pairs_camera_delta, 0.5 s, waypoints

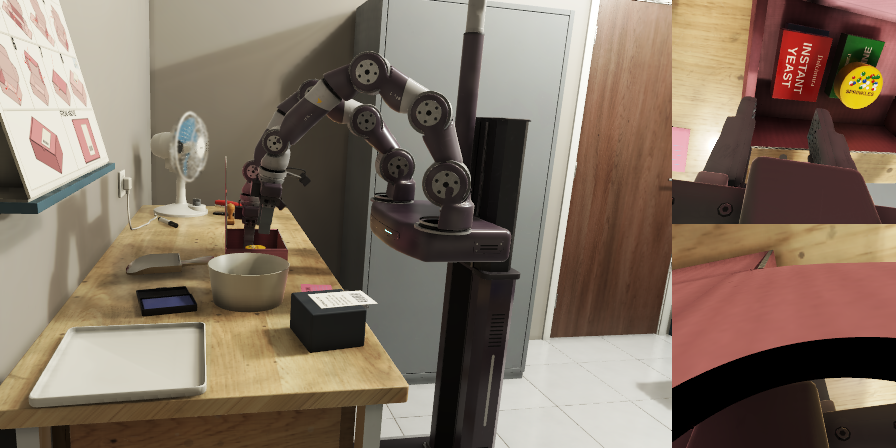R -263 63 1569, -12 98 18, -21 -20 96, 13. L -186 3 1354, -20 92 34, -20 -38 90, 43. Base. Camera 1281, 6 -98 -20

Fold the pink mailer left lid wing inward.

R: position x=+1 y=+2 z=-1 rotation rx=+0.0 ry=+0.0 rz=+0.1 grip=-13 | L: position x=-35 y=+2 z=-104 rotation rx=+6.6 ry=-5.0 rz=+11.3 grip=-43 | base forward=+0 left=+0 turn_left=+0.0
